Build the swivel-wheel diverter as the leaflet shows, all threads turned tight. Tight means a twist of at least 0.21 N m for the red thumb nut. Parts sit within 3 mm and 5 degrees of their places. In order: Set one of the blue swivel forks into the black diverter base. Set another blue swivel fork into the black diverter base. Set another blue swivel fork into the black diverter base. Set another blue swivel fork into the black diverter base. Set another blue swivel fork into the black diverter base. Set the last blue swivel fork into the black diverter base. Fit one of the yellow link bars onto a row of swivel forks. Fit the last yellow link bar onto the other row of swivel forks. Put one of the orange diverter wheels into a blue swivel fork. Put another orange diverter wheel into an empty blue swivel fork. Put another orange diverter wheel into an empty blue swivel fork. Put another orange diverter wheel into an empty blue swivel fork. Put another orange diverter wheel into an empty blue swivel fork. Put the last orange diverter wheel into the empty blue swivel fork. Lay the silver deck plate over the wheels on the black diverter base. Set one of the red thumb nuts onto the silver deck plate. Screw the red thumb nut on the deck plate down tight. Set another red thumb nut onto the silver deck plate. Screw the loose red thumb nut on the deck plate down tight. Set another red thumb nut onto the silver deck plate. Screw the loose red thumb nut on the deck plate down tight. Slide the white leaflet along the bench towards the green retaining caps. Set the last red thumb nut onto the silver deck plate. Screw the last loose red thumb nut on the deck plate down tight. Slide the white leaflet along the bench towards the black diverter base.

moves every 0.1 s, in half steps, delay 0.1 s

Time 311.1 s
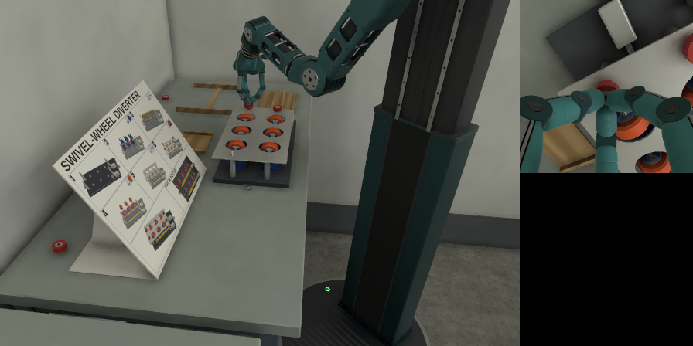C533 R492633555500600501541501409005t500488652i509505651m491505651e540590488

R500528500500508500500
R502522498498546500500
R500522498498586498500i500500501
R500522498498608498500
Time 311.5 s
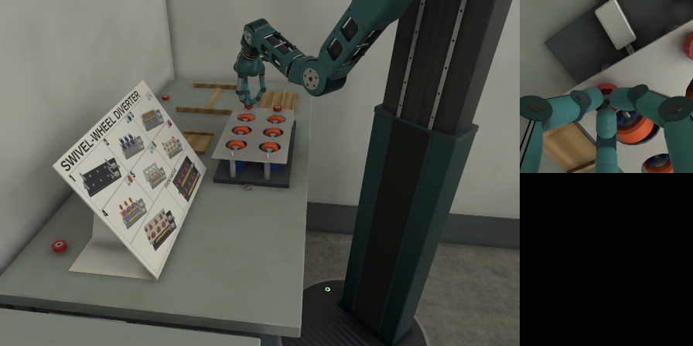C533 R493635555499600501529501404008t500487652i511506651m489506651e539589489

R498522498498614498500m499500502
R498522498498614498500i501500502
R498522500498612498500
R498522502500614498500
